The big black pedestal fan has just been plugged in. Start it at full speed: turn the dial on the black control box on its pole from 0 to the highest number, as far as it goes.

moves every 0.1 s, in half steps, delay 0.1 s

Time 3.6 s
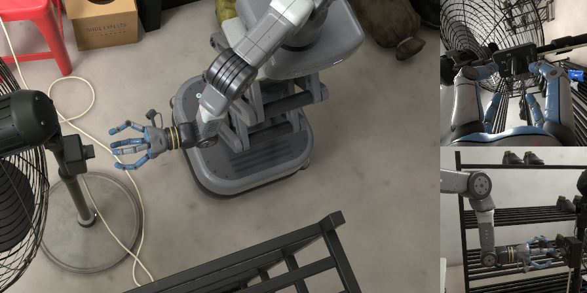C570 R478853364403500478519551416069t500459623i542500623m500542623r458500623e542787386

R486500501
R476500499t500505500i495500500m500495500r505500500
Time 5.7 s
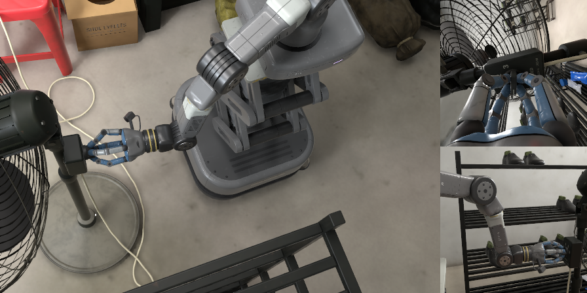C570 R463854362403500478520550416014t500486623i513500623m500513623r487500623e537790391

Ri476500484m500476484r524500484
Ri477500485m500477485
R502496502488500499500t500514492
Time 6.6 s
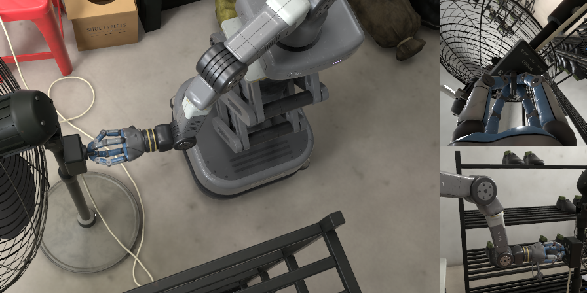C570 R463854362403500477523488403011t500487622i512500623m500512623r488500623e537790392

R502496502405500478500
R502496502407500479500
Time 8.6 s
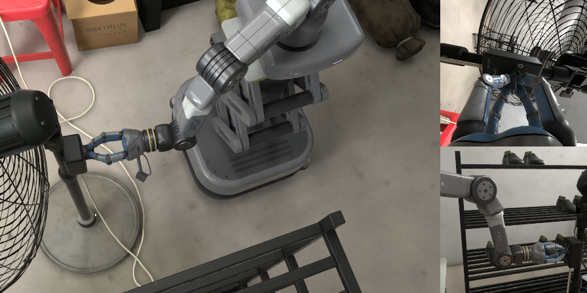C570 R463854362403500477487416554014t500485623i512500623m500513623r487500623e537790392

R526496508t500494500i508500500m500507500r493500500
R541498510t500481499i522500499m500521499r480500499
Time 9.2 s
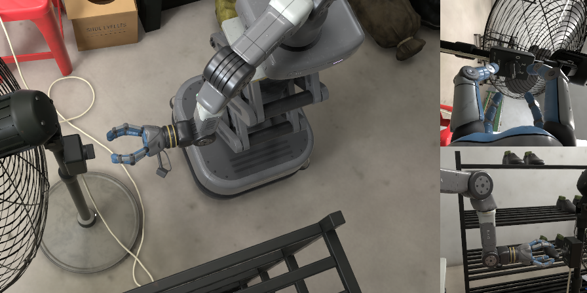C570 R478853366403500477487417554067t500458623i539500623m500539623r460500623e540786387

R557498515r499500500
R541498512
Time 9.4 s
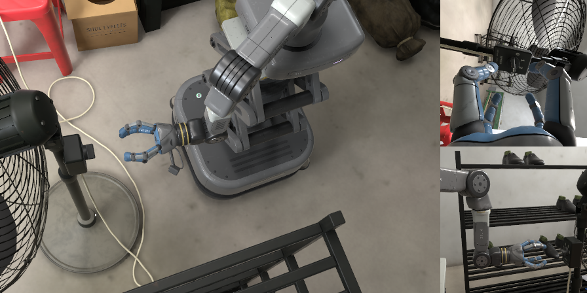C570 R485854367403500477487417554070t500458623i541500623m500541623r458500623e543785385

R528498508t500501500
R514498505
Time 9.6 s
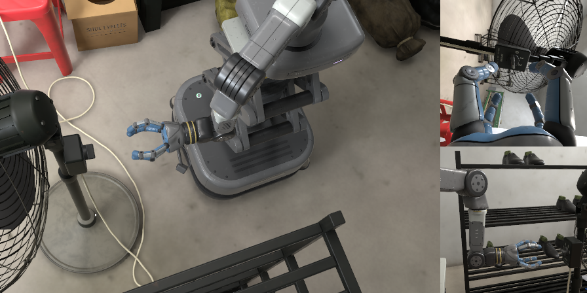C570 R488853368403500477487417554070t500458623i541500623m500541623r458500623e546785383

hold
hold
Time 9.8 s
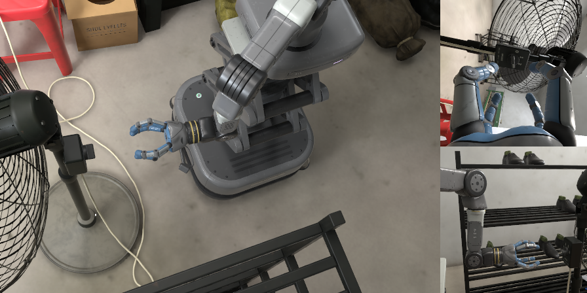C570 R490853368403500477487417554069t500458623i541500623m500541623r458500623e547785382

hold
hold
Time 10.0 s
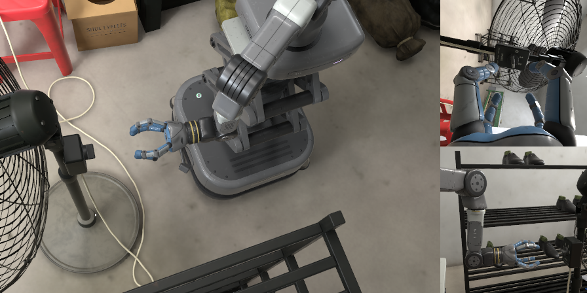C570 R490853368403500477487417554069t500458623i541500623m500541623r458500623e547785382

hold
hold
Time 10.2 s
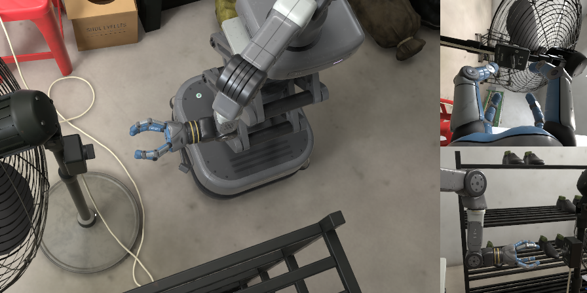C570 R490853368403500477487417554069t500459623i541500623m500541623r458500623e547785382

hold
hold
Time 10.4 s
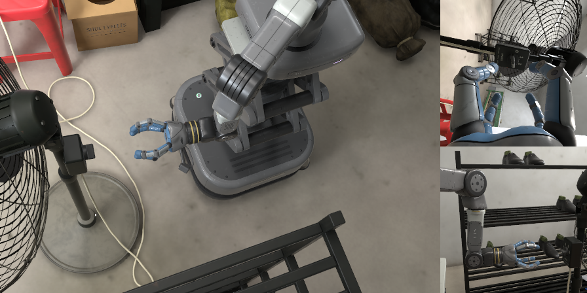C570 R490853368403500477487417554069t500459623i541500623m500541623r458500623e547785382

hold
hold
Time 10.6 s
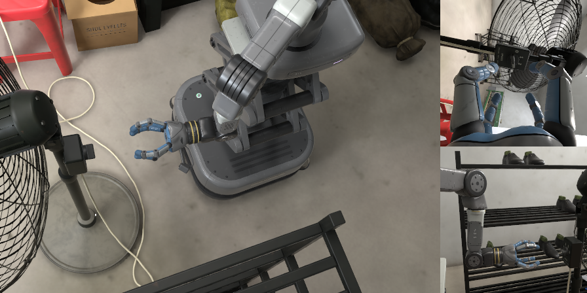C570 R490853368403500477487417554069t500459623i541500623m500541623r458500623e547785382

hold
hold
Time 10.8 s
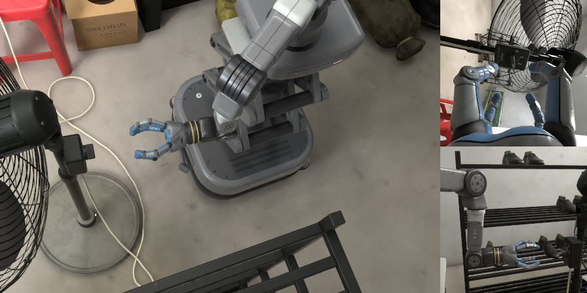C570 R490853368403500477487417554069t500459623i541500623m500541623r458500623e547785382

hold
hold
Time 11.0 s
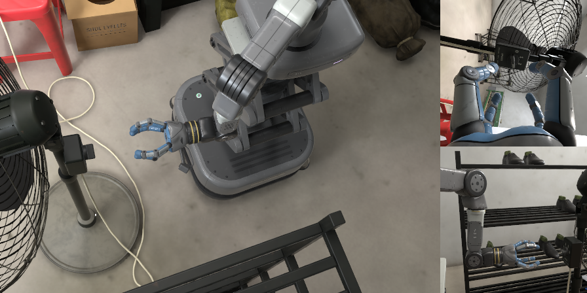C570 R490853368403500477487417554069t500459623i541500623m500541623r458500623e547785382

hold
hold
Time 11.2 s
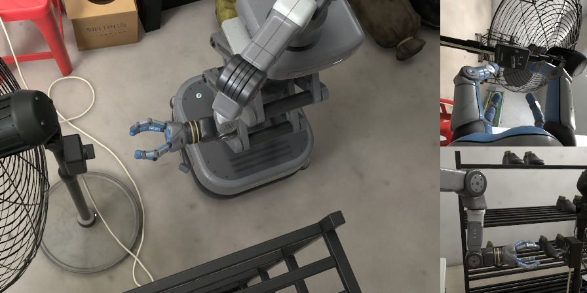C570 R490853368403500477487417554069t500459623i541500623m500541623r458500623e547785382

hold
hold
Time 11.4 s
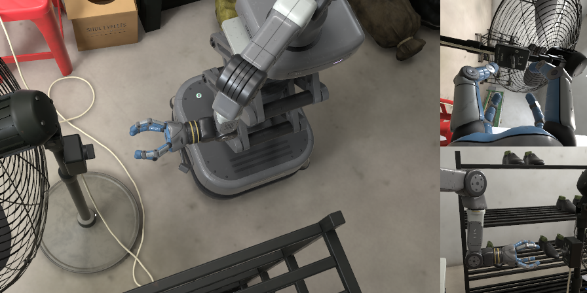C570 R490853368403500477487417554069t500459623i541500623m500541623r458500623e547785382

hold
hold
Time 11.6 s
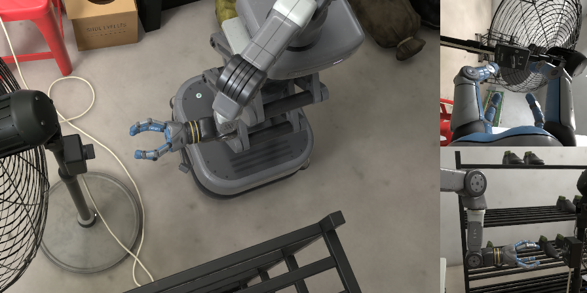C570 R490853368403500477487417554069t500459623i541500623m500541623r458500623e547785382

done
